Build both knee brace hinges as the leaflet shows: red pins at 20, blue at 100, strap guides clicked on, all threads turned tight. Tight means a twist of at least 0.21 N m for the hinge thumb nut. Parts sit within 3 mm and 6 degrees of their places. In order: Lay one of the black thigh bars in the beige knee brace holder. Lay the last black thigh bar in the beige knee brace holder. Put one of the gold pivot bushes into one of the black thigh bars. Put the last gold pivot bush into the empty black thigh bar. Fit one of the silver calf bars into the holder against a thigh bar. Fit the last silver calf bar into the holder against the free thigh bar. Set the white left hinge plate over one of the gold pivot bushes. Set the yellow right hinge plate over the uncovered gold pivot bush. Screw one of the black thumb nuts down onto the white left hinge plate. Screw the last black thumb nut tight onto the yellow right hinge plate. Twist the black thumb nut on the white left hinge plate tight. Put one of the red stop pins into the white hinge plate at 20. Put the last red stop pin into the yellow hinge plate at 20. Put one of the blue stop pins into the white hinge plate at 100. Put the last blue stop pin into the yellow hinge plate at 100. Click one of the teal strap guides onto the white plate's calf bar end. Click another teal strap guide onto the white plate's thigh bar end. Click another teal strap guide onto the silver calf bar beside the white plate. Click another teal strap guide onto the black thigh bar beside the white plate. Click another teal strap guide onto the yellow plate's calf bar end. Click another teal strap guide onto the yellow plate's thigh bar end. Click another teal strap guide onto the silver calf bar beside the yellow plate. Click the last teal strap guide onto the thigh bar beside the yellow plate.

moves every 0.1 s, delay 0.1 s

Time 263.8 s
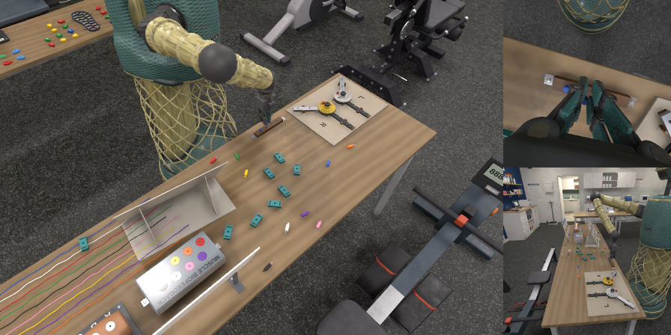C553 R517790545500600500577500564010e476656464

R523473511500514500500
R536484517500520500500
R546493521500526500500e530500523
R553498524500530500500e536506527
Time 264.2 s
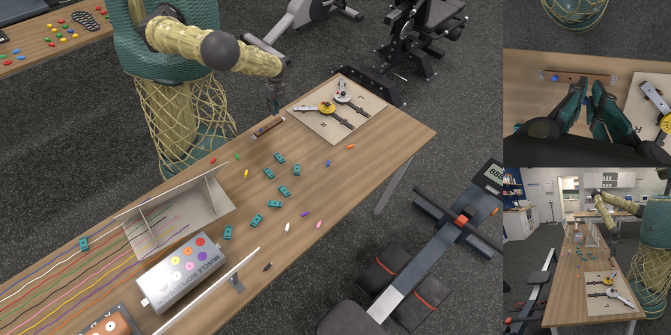C553 R530780550500600500590500544010e478648468

R556500525500532500500e537507529
R557500526500533499500e536506531
R557500526500533499500e535507533
R557500526500533499500e534509535
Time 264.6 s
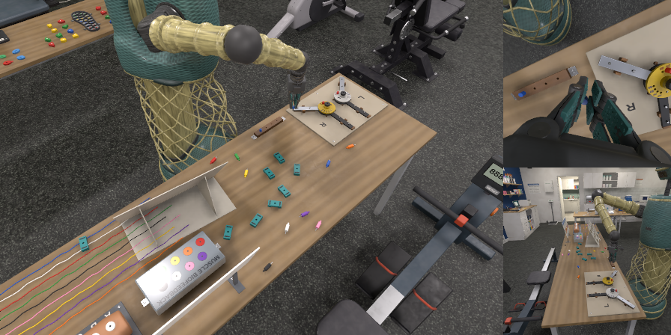C553 R554780561499600500600501496010e494651481

R557500526500533499500e532509536
R557500526500533499500e531509538
R557500526500533499500e529509539
R557501526500533499500e528512540
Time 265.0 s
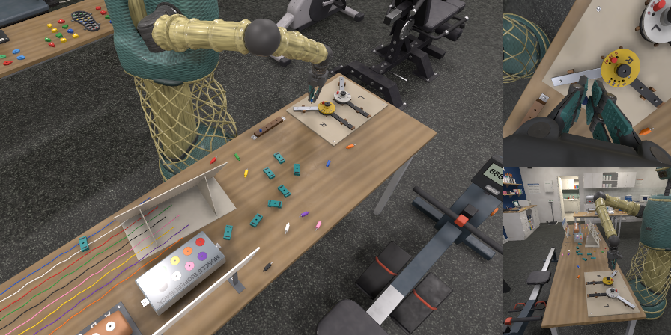C553 R580780572499600500585501448010e509655497

R558500526500533499500e527513542
R557500525500533499500e526515544
R557501525499533498500e524517546
R556501524499532498500e522519547
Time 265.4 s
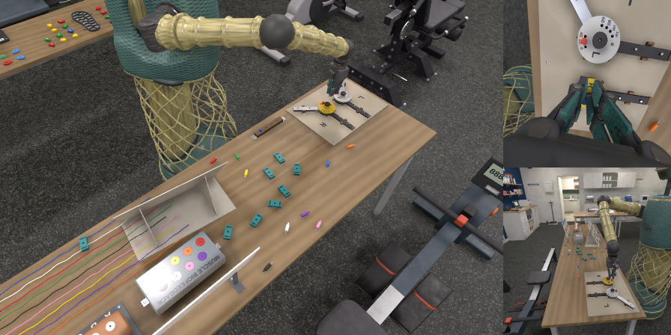C553 R605780583499600501550501413010e522662515

R552500523499530499500e520522546
R544501519500526499500e516520541
R534503514500520499500e512518534
R522511508499513499500e507518523
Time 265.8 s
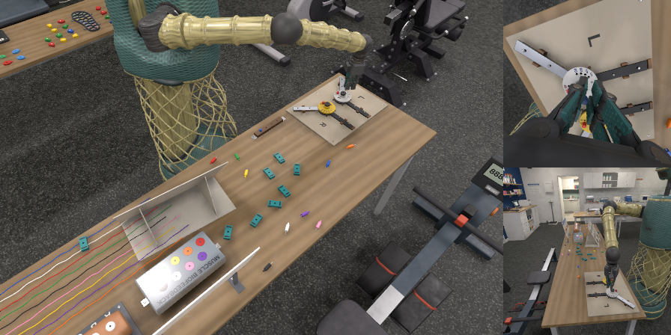C553 R626780592499600501509501400010e531671535

R513518504499507499500
R506520501500503499500
R502515499
R499509499
